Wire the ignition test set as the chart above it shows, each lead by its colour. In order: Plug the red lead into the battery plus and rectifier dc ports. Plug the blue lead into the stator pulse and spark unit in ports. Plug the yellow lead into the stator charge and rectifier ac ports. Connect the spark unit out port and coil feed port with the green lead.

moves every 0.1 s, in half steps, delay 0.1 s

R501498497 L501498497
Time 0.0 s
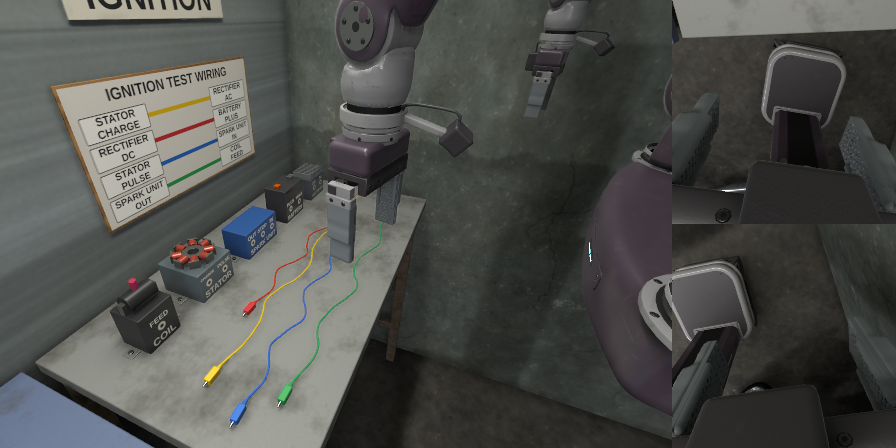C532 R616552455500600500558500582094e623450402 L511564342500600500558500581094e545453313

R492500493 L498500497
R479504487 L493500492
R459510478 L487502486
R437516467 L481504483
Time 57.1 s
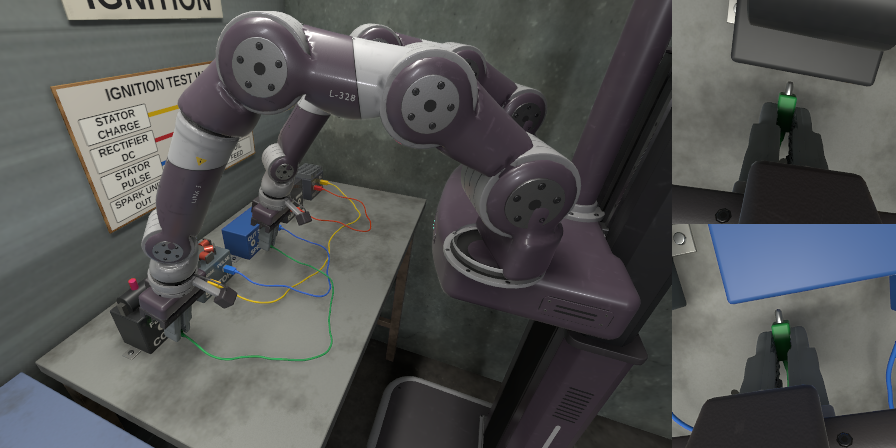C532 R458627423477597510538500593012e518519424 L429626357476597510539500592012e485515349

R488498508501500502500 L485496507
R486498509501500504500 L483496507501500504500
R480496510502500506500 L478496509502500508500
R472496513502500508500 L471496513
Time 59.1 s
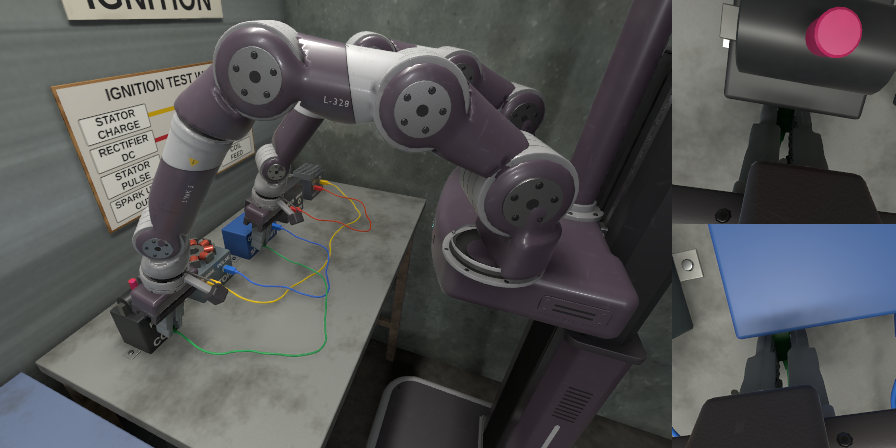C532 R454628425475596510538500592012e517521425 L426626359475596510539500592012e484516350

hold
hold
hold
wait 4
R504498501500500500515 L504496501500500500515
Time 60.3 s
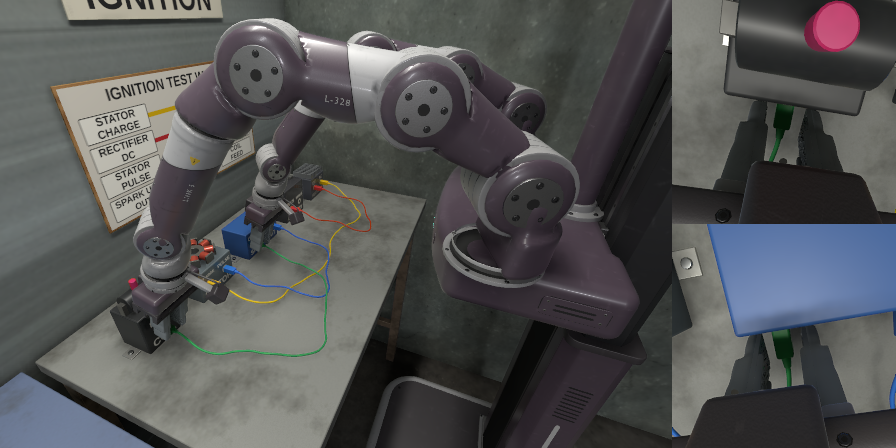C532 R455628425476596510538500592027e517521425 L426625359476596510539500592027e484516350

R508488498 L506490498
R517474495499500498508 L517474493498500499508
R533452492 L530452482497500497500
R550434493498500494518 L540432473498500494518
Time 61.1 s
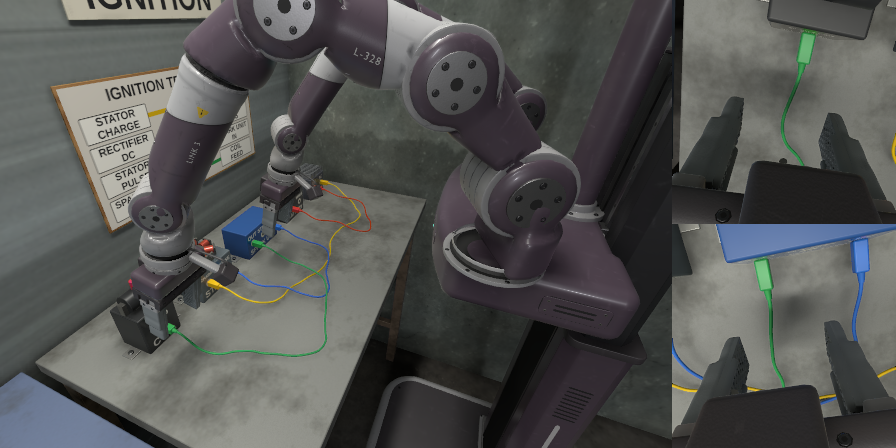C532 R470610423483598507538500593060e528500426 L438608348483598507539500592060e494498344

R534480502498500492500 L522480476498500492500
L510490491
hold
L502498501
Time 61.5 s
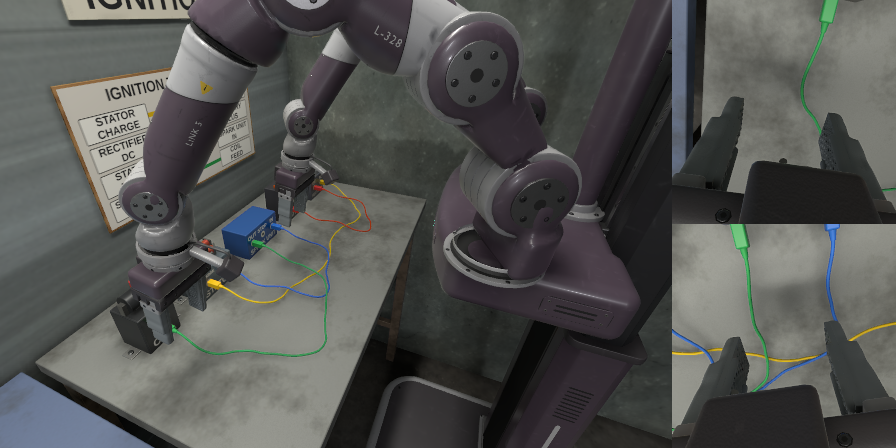C532 R476607423487599505538500593060e530497426 L442605344487599506538500592060e496496343

hold
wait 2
R504498501
L503496503
hold
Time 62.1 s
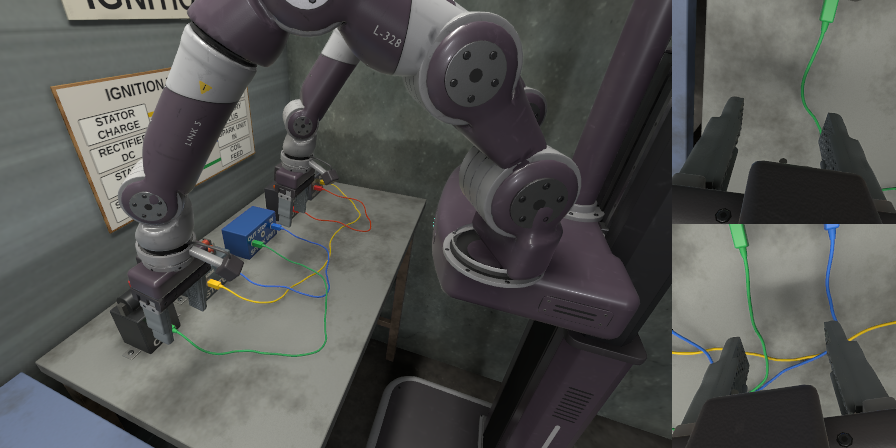C532 R476607423487599505538500593060e530497426 L442605344487599506538500592060e496496343

hold
hold
hold
hold
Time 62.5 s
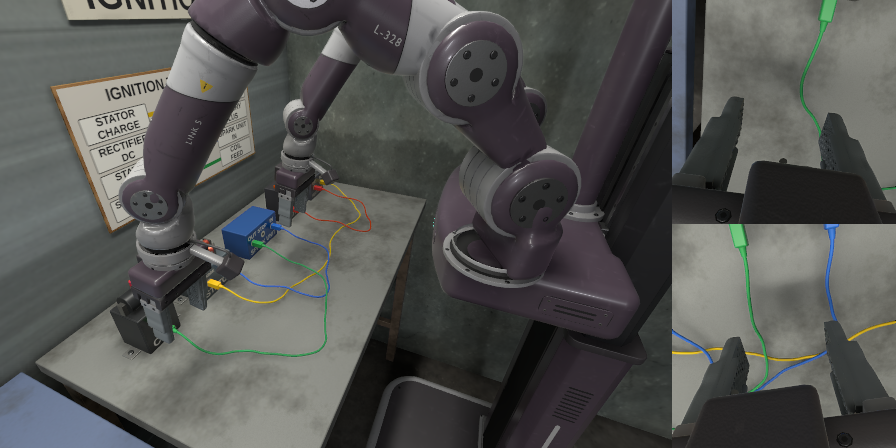C532 R476607423487599505538500593060e530497426 L442605344487599506538500592060e496496343

hold
hold
hold
hold
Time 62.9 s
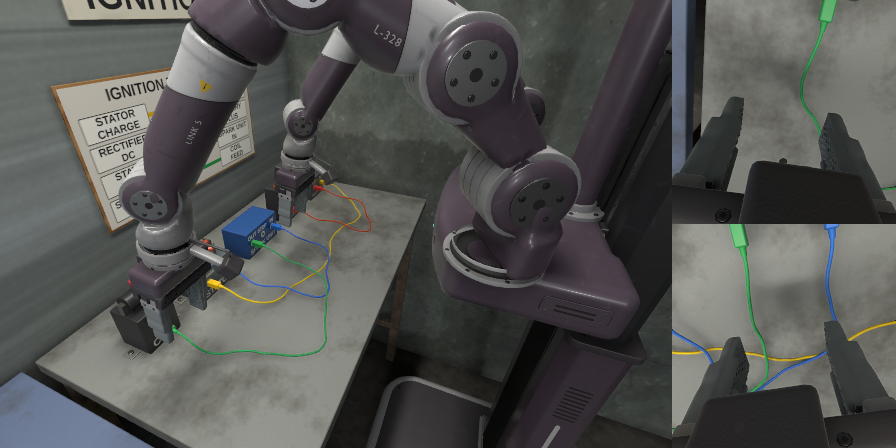C532 R476607423487599505538500593060e530497426 L442605344487599506538500592060e496496343

done
